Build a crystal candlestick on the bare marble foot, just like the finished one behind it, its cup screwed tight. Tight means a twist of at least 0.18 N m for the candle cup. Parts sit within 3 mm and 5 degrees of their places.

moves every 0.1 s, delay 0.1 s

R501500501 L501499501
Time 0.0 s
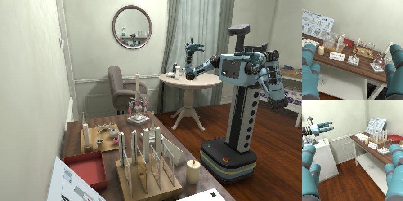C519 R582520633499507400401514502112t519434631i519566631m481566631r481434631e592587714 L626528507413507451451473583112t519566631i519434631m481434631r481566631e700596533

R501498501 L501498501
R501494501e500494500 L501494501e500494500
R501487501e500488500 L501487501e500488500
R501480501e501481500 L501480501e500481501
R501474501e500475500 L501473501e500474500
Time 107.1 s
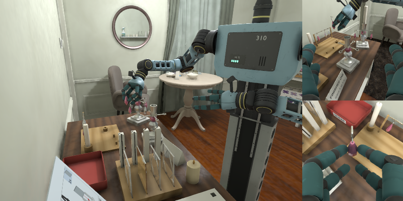C519 R473570471470570435409499541014t519485632i519515631m481512630r481487631e554540547 L552558431425517563564500576112t519566631i519434631m481434631r481566631e667561377

R568477500491465503500e540518489
R564495500491468502500m500501500r500499500
R554510499492473501500i500498500
R539521499494481500500
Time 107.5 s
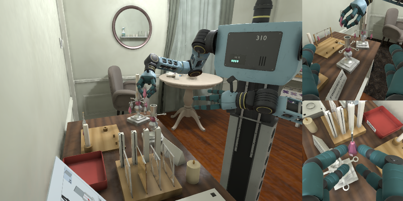C519 R492565471491563423401498511014t519485632i519516631m481513631r481486631e564544545 L552558431425517563564500576112t519566631i519434631m481434631r481566631e667561377

R523525500
R511522500498494500500i500498499
R505514500
hold
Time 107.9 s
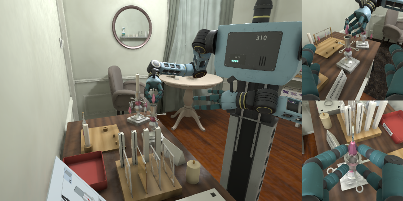C519 R500572471501560420400498498015t519485632i519516631m481514631r481486631e571545543 L552558430425517563564500577112t519566631i519434631m481434631r481566631e667561377

hold
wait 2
R499503501500500498500
R499506503499500497500
R499510503
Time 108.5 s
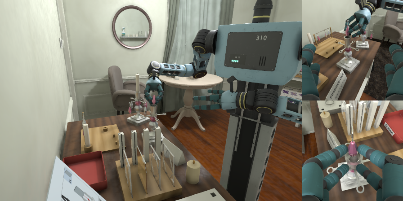C519 R500574471502560420400499497015t519485632i519516631m481514631r481486631e570546543 L552558430425517563564500577112t519566631i519434631m481434631r481566631e667561377

R500511502
R501512500
R501511499t500501500i500499500
R501508499
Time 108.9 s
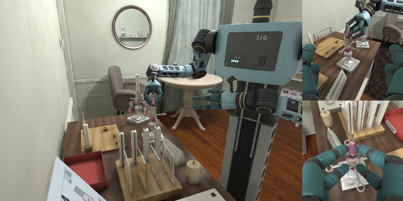C519 R500577472503559419400501497015t519485632i519516631m481514631r481486631e570546542 L552558431425518563564500577112t519566631i519434631m481434631r481566631e667561377

Rt500499500i500501500m500501500r500499500
Rt500496500i500503500m500504500r500496500
Rt500494500i500505500m500506500r500494500
Rt500492500i500507500m500508500r500492500
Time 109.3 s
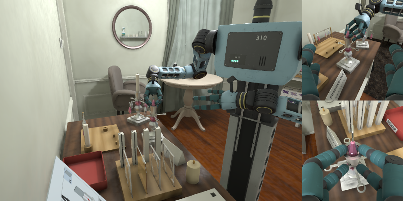C519 R500579472503559419400501497017t519484632i519517631m481515631r481485631e570547542 L552558430425517563564500577112t519566631i519434631m481434631r481566631e667561377

Ri500505499
Rt500497499
Ri500501500m500502500
hold
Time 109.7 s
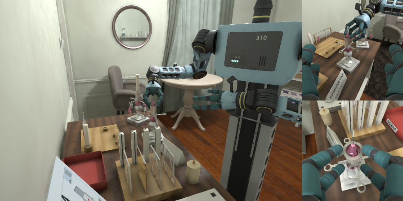C519 R500579472503559419400501497030t519477631i519523631m481522631r481478631e570547542 L552558430425517563564500577112t519566631i519434631m481434631r481566631e667561377

hold
R501498500 L501498500
R501493500e500493500 L501493500e500494501
R501485500e500485500 L501485500e500486501
R500476499e500477500 L501476500e500478500
R501469499e499473500 L501469500e499474500
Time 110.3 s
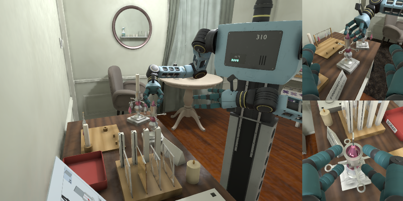C519 R500577472503559419400501497031t519477631i519523631m481523631r481477631e570545542 L552556431425517563564500577112t519566631i519434631m481434631r481566631e667559377

R501467500e500472501 L501467500e499472499
R501469500e500472500 L501469500e499472500
R501470500e500472500 L501470499e500472500
R500471500e500472500 L501472499e500472500
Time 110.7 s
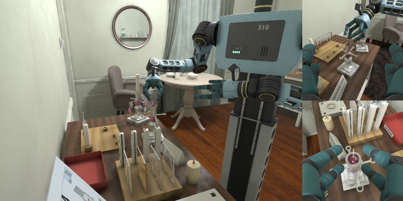C519 R500567472503559419400501497031t519477631i519523631m481523631r481477631e570536542 L552546431425517563564500577112t519566631i519434631m481434631r481566631e667551377

R500471500e500472500 L501471500e500472500
R501472500e500472500 L501472500e500472500
R501472500e500472500 L501472500e500472500
R501473500e500472500 L501473500e500472500
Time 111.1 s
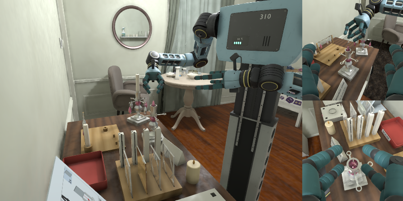C519 R500558472503559419400501497031t519477631i519523631m481523631r481477631e570527542 L552537431425518563564500577112t519566631i519434631m481434631r481566631e667542377

R501475499e500473500 L501475500e501472500
R501480499e501475499 L501481500e501474500
Re501484499
L501495499
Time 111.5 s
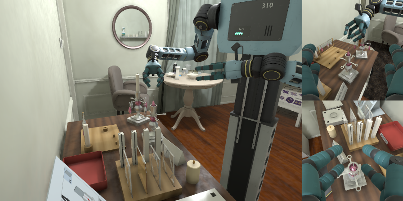C519 R500549472503559419400501497031t519477631i519523631m481523631r481477631e570517542 L552528431425517563564500577112t519566631i519434631m481434631r481566631e667531377

hold
hold
L501499500
hold
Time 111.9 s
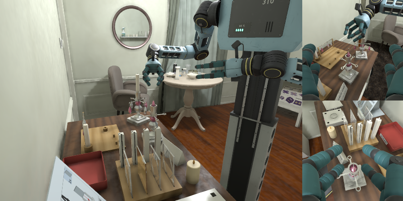C519 R500549472503559419400501497031t519477631i519523631m481523631r481477631e570517542 L552528430425518563564500577112t519566631i519434631m481434631r481566631e667530377

hold
R500500500503494500500t500502500i500496499m500497499r500503499
R500501500506488501500t500509497i500485495m500486495r500515495
R499502499510478503500t500503499i500494498m500495499r500505499
R499503498513470506500t500510497i500484495m500484495r500516495
R498503497516462509500t500500501i500499501m500500501r500500501
